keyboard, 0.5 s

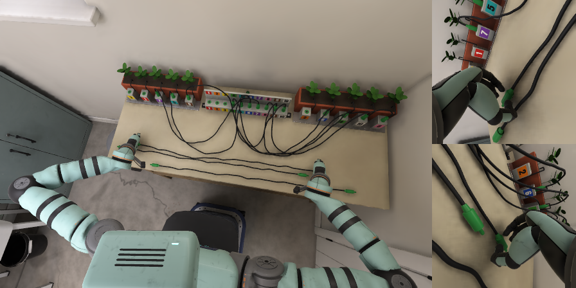R 335 934 136, 37 93 -4, 18 -3 98, 11, tips 15 23 91, 14 56 92, 6 37 62. L -474 933 281, -36 93 11, -20 4 -98, 11, tips 15 -23 90, 15 -56 91, 5 -36 62. Base. Camera 940, -10 96 28, 99 10 0

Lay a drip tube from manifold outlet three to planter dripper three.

R> f4 x3 thumb 0 4 0 index 0 -3 0 L> f4 x2 thumb 0 -2 0 index 0 2 0
